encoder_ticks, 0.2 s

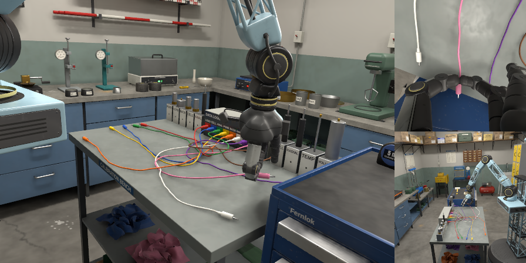R joints 46 37 8 116 2 25 -58, 532 -356 924, 9 5 -100, 95 29 10, 0, tips 0 -14 158, 30 107 170, 0 7 161, -30 106 170. Torso joints 575. Base. Camera -106 -686 1242, 74 61 -29, 65 -76 6
2568,2467,2136,3373,2065,2330,1389,0,0,-14,158,30,107,170,0,7,161,-30,106,170,575,0,0,2048

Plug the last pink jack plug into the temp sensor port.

2604,2498,2193,3314,2015,2381,1258,0,0,-11,157,30,108,169,0,3,158,-30,109,169,575,0,0,2048
